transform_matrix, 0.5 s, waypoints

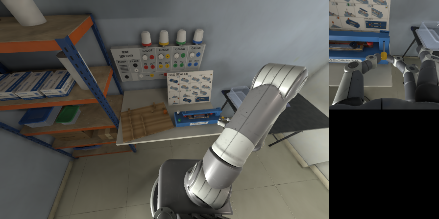R 495 -287 956, 85 9 -51, 11 -99 0, 10, tips 0 -19 174, 30 94 176, 0 14 176, -30 94 176. Base. Camera 15 158 1683, 61 1 -79, 2 -100 0
matrix: 0.509 0.111 0.853 0.495 0.059 -0.994 0.094 -0.287 0.858 0.003 -0.513 0.956; gripper: 0.010; thumb: 0.000 -0.019 0.174; index: 0.030 0.094 0.176; middle: 0.000 0.014 0.176; ring: -0.030 0.094 0.176
base: 0.000 0.000 0.000

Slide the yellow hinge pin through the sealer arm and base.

matrix: 0.509 0.111 0.853 0.505 0.060 -0.994 0.094 -0.286 0.858 0.003 -0.513 0.957; gripper: 0.000; thumb: 0.000 0.001 0.166; index: 0.030 0.095 0.176; middle: 0.000 -0.016 0.160; ring: -0.030 0.095 0.176
